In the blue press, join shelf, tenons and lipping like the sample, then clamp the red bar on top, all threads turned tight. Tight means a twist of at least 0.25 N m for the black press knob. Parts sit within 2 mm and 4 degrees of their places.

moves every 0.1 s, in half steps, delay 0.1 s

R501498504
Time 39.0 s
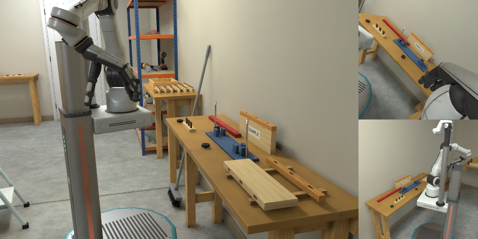C515 R442549521500600500589500546136t521485675i530648677m506649678r482650673l460647646e425460601

B499498500
B497493500
R502500500 B495485500
B492478500
B489471500
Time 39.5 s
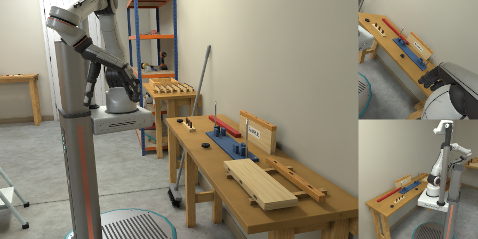C515 R443549517500600499589500546136t521485675i530648677m506649678r482650673l460647646e425460598

B486465501
B484458501
B483453500
B481447500
B479444501
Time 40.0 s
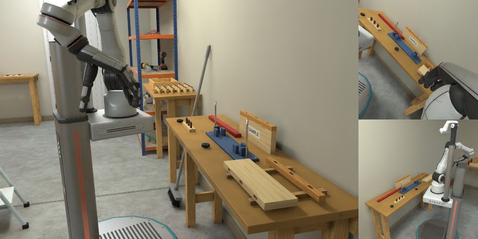C515 R446549493500600499589500546136t521485675i530648677m506649678r482650673l460647646e428460575

B477441501
B477439501
B476437501
B475435501
B475434500
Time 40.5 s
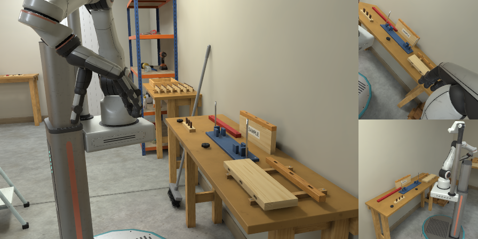C515 R451549457500600500588500547136t521485675i530648677m506649678r482650673l460647646e433460540

B476435500
B476437501
B477439501
B478443501
B480446500
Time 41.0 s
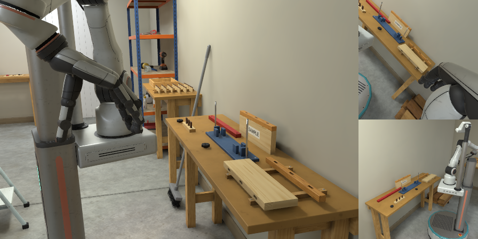C515 R456550419500600500588500547136t521484675i530648677m506649678r482650673l460647646e437460502

B481449500
B483455501
B485461501
B488467500
B490474500
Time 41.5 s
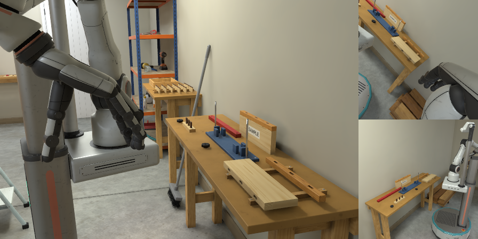C515 R459550393500600500588500547136t521484675i530648677m506649678r482650673l460647646e441460474

B493480500
B495487500
hold
hold
hold
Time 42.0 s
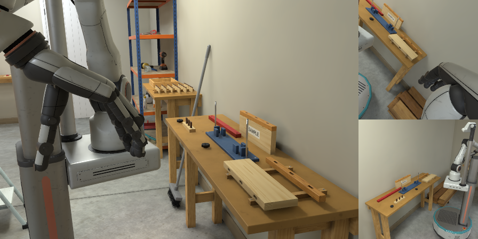C515 R460550385500600500588500547136t521484675i530648677m506649678r482650673l460647646e443460464

hold
hold
R500500502
R501508504e500510500
R501520504e500522500
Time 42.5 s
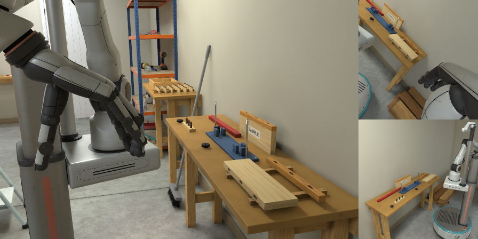C515 R460550385500600500588500547136t521484675i530648677m506649678r482650673l460647646e442460464

R503532504e500534500
R503540504e500540500
R503548504e500542498
R500548502e500542498
R500542502e500542500
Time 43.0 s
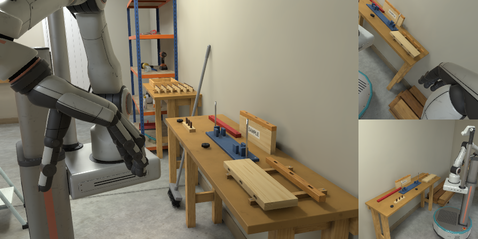C515 R460561385500600500588500547136t521484675i530648677m506649678r482650673l460647646e443469464

R501542504e500542500
R503538504e500540502
R502538502e500540500
R502538502e500540500
R501540504e500542500
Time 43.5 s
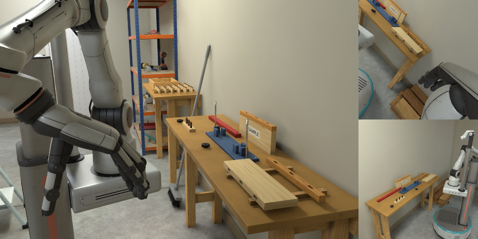C515 R460573385500600500588500547136t521484675i530648677m506649678r482650673l460647646e442481464

R501538504e500542500
R500538502e500542500
R502540502e500542500
R502540502e500540500
R501538504e500540500
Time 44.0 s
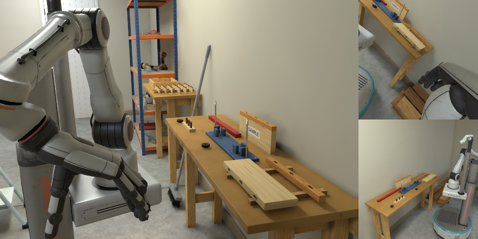C515 R460584385500600500588500547136t521484675i530648677m506649678r482650673l460647646e442492464

R501538504e500540500
R500536502e500540500
R502530502e500540502
R502520502e501532504
hold
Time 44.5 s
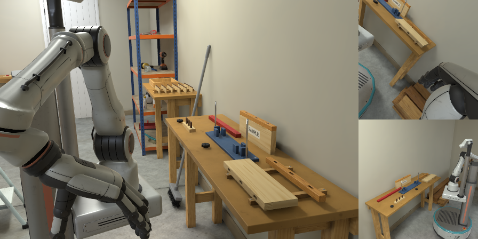C515 R460594385500600500588500547136t521484675i530648677m506649678r482650673l460647646e442503464

hold
hold
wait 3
Rr500499500
Ri502500500m501500500r500474501l501492504
Ri503500500m502500500r501432485l504456508
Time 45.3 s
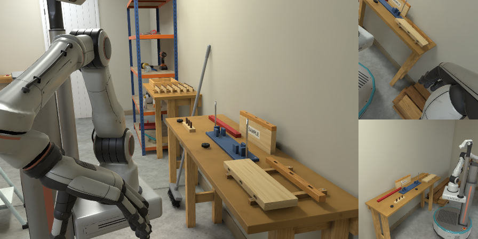C515 R460594385500600500588500547136t521485675i530648677m506649678r482650673l460647646e443505464

Ri503500500m503500500r503413443l509416484
Rr503440428l509420443
Rr502478441l506459436
Rl501494461
Rl500502485
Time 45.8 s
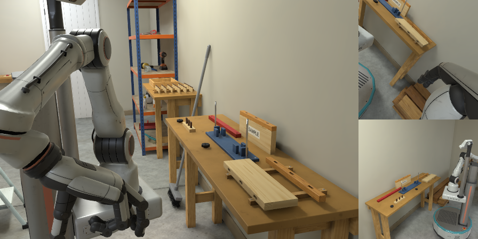C515 R460594385500600500588500547136t521484675i533648677m509649678r485557603l470553601e443505464

R503498504t500502501i500497501m500498500r501500497l501500493
R516488514t500503501i500496501m500499500
R536476527500502500500t500510503i500492502m500494501r500500496l501500496
R561478544t500503501i500499500m500499500r499500500l501500500
R578490556500502500500t500499500m500498500r500500501l500500501
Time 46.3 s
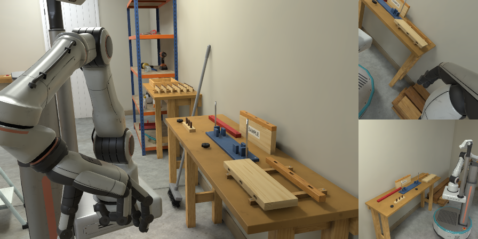C515 R464592388500600500589500546136t522488676i533643678m509647678r486557593l470555584e444504468

R587498561500504500500t500497499
R585498561500504498500
R587500561500504498500
R587502563502506498500
R585504563502506498500
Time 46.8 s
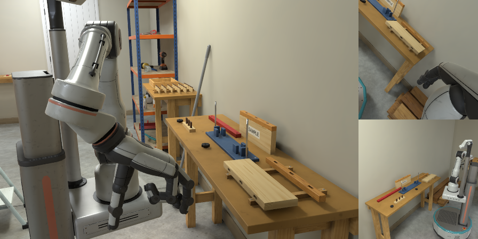C515 R487591403499600499590501544136t522488676i533644678m509645678r486557594l470555585e448499483

R583502563499506496500
R584502565499506496500
R584504567502506498500
R580506568502506498500
R576504570501506496500
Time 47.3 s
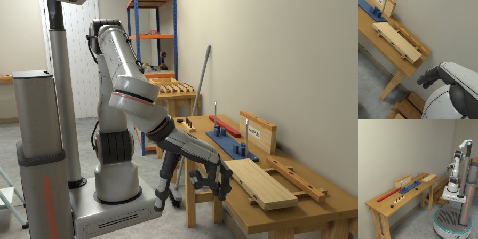C515 R510592421499600500592501538136t522488676i533645678m509645678r486557594l470555585e448497496

R575504574499506496500
R573506579499506496500
R570506581501506496500
R566504582501506496500
R564506584501506496500
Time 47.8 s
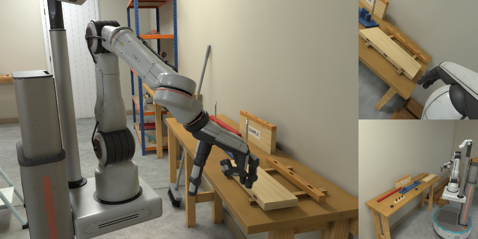C515 R530594441499600500594501533136t522488676i533645678m509645678r486557594l470555585e443497505

R562506586501506496500
R558506587499506496500
R555506589499506496500
R555506591502506498500
R553508590502506498500
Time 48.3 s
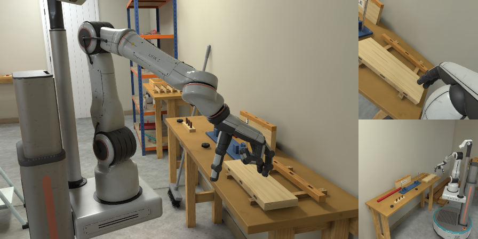C515 R547596465499600499596501527136t522488676i533645678m509645678r486557594l470555585e437498507

R553510592501504496500
R551510594501504496500
R551512590502504498500
R550514586502504498500
R540522567
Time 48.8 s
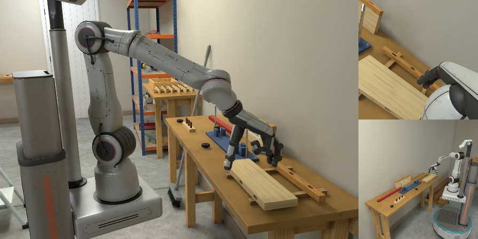C515 R561599490499600499597501523136t522488676i533645678m509645678r486557594l470555585e437498503

R525528547503502495500
R511520525
hold
hold
hold
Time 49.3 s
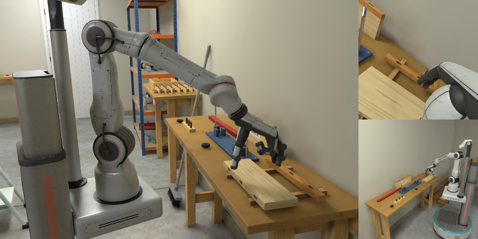C515 R567604501501600500598500521136t522488676i533645678m509645678r486557594l470555585e442497501

R500522498t500506500i500494500m500496500
R500544498
R500556500t500506500m500495500
R498552500t500505500i501495500m500495500
R498540500t500506500i501495500
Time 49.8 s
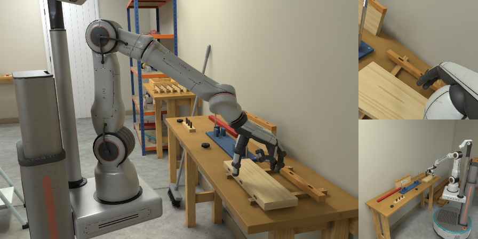C515 R567612501501600500598499521124t522494676i533639678m509641678r486557594l470555585e446497501

R500524498t500506500i500495500m500495500
Rt500506500i500495500m500495500
R498502500t499506500i500495500m500495500
Rt499506500i500495500m500495500
Rt500501500i500500501m500495500
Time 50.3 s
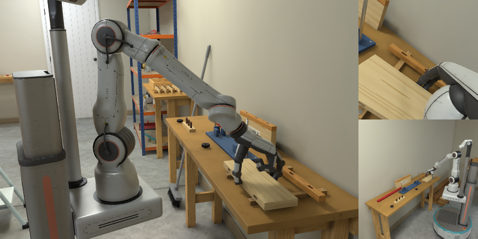C515 R567618501501600500598499521108t522503676i534632678m509633678r486557594l470555585e450497500

Rt500506501i500496501m500498500l501500499
Rt501520501i499489501m500492500r500500497l501501497
Rt501533499i499483500m500486499r500500496l501500496
Rt502537497i499481500m500483498r500500496l501500496
R500498500i499481500r500500496l501501496
Rr500500496l501501496
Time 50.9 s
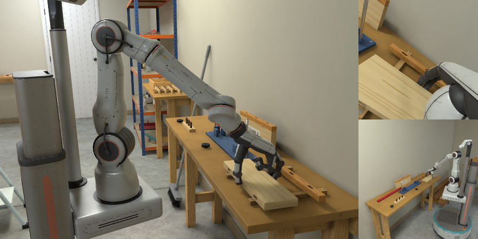C515 R567618501501600500598499521103t521506677i534631678m509631678r486557590l470556581e450497500

Rr500500496
Rt502535498m500484499r499501496l500500497
R500496500r499501496l500501497
R500494502
Rr500501497l500501497
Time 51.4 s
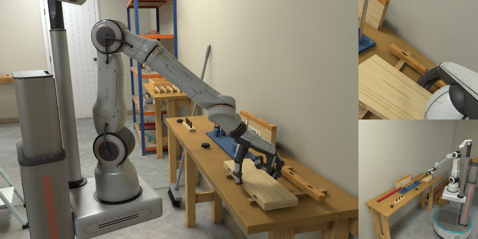C515 R567618501501600500598499521104t521506677i534631678m509631678r486557583l470558575e450497500

hold
hold
R500480498r499502498l500501499
R498460498
R492436503
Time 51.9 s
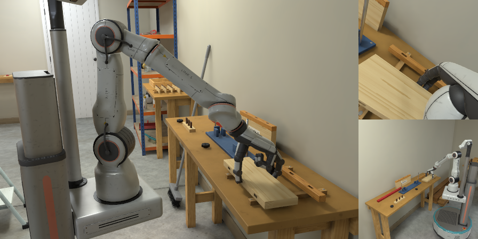C515 R567616501501600500598499521104t521506677i534631678m509631678r486559580l469559573e449497501

R486418512r500502499
R476410534
R471412554
R471422571
R476432574502498500500
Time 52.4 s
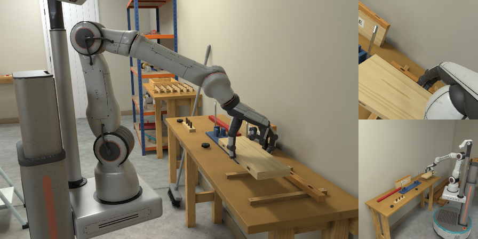C515 R562595510502600500598498521104t521506677i534631678m509631678r486561579l469559572e433498502

R486458546
R496484515502498502500
R500496502
hold
hold
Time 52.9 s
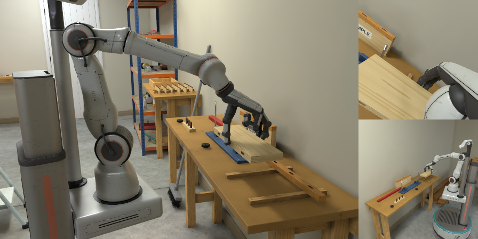C515 R559588518501600501597498522104t521506677i534631678m509631678r486561579l469559572e427499500

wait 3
R498498500
hold
hold
R500496498
hold
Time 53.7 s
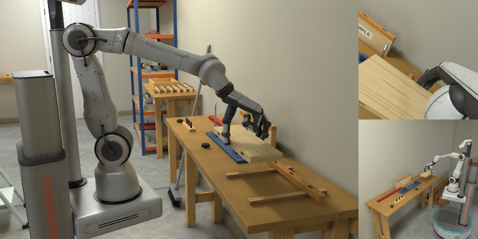C515 R559588518501600501597498522104t521506677i534631678m509631678r486561579l469559572e427499500

R500492500500498500500
R503476504502492498500
R507456507503484495500
R510434513507478493500
R513422520509474491500
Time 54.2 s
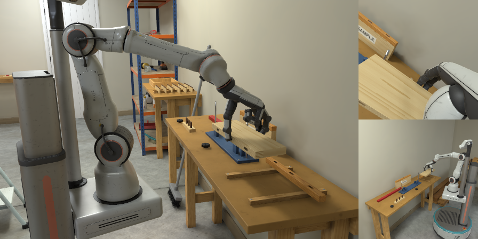C515 R560582520503600503595496531104t521506677i534631678m509631678r486561579l469559572e427499501

R519420534510474484500
R526428545513478478500
R534438558517484473500
R538448567516490472500
R536456574516494472500
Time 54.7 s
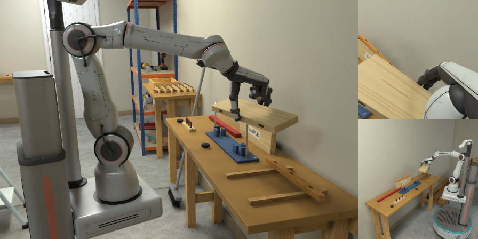C515 R568563533521597515584474548104t521506677i534630678m509631678r486561579l469559572e427499501

R531462580516496472500
R524466588516500472500
R517470591516504472500
R507472592513506476500
R496476589511508480500
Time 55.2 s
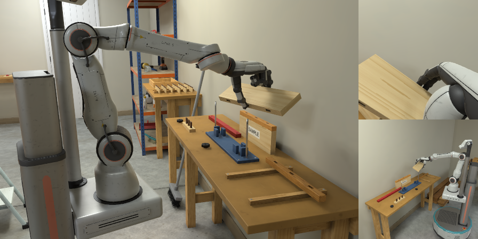C515 R577554557544586527574449543104t521506677i534630678m509631678r486561579l469559572e428499497

R491484564
R489492536503504495500
R491490523
R491490523504502497500
R493492521
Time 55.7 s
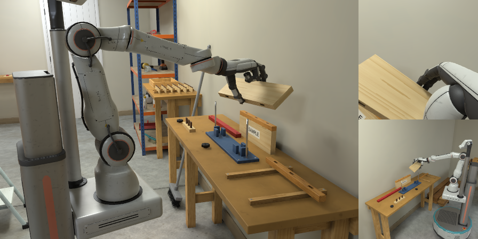C515 R576552570551581528572442538104t522505677i534630678m509630678r486561579l469559572e429499494

R493492523502502498500
R495490523502504498500
R491492525502504500500
R488494530500504502500
R487496534499506504500
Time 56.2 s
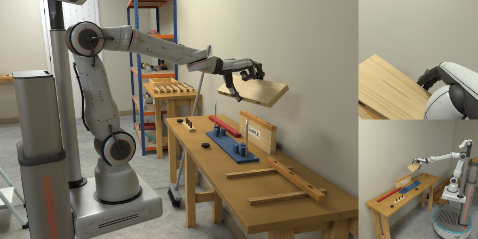C515 R574551577553580527573440534104t522505677i534630678m509630678r486561579l469559572e431499493

R485498534497506506500
R485496534497504506500
R481496549497508510500
R475502564494512517500
R471512567491514523500
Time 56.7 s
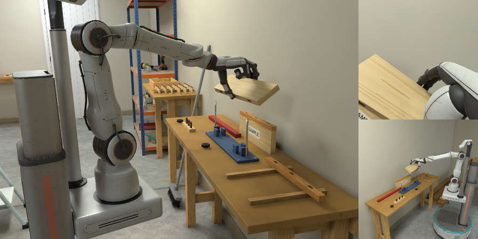C515 R570552589547585521580448530104t521505677i534630678m509630678r486561579l469559572e436498493

R472516560490512530500
R477520552490510532500
R480526545490508532500
R485534540490508532500
R489544538490506532500
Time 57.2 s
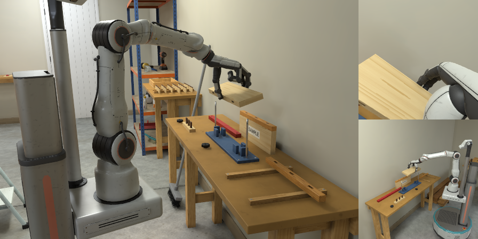C515 R562560604522597507594476524104t521506677i534630678m509630678r486561579l469559572e450497505

R494560531492504527500
R498576527493504523500
R498588516496502515500
R495594509499500506500
R496590503
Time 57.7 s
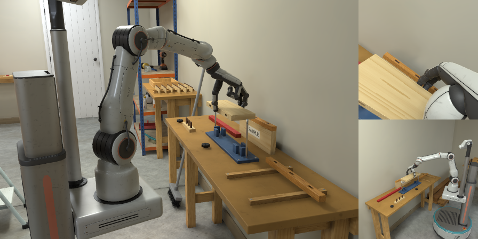C515 R559581611501600499598499522104t521506677i534630678m509631678r486561579l469559572e462501520

R498590498
R499576496
R499554496
R499524496
hold
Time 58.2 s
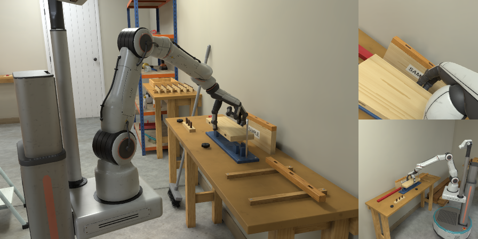C515 R559603612501600499598499522104t521506677i534630678m509631678r486561579l469559572e465503524

hold
hold
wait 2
R499492496500502500500
hold
hold
